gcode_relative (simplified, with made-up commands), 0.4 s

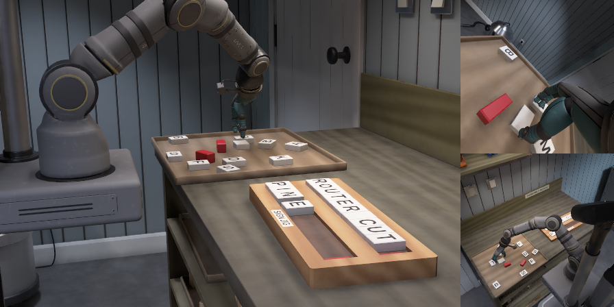R 462 336 50, 0 0 -100, 2 100 0, 54, tips 13 6 105, 18 73 106, 4 72 105. Base. Camera 99 -1239 369, 20 95 -23, 98 -21 -3

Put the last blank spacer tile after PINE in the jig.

G91 G1 X1.0 Y-1.2 Z-16.7 A0.0 B0.0 C0.0 S54.3
